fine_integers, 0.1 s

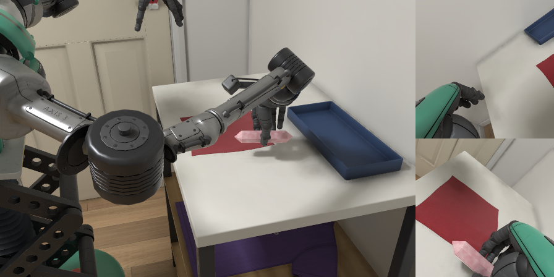R 573 -192 56, 1 5 -100, 20 98 5, 20, tips 16 27 124, 20 63 125, 4 62 125, -13 59 121, -28 59 110. L 451 211 218, 0 0 -100, -100 0 0, 96, tips 15 12 123, 21 -106 124, 4 -106 125, -12 -107 122, -28 -104 102. Base. Camera 229 -871 490, 27 82 -50, 94 -33 -3
57344,-19221,5567,3186,31194,801,2030,1551,2717,12392,2036,6269,12514,399,6225,12467,-1289,5948,12141,-2759,5939,10958,45077,21142,21840,22219,-22201,-3,9600,1509,1202,12308,2107,-10568,12423,401,-10621,12529,-1250,-10690,12154,-2810,-10440,10220,0,0,0

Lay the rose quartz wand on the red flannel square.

57240,-17646,6185,5687,30791,791,558,1595,3848,12117,2057,5471,12261,410,5995,12384,-1263,5786,12070,-2754,5934,10959,45061,21134,21824,22220,-22203,-2,9600,1509,1202,12308,2107,-10568,12423,401,-10621,12530,-1250,-10690,12154,-2810,-10440,10220,3,18,4
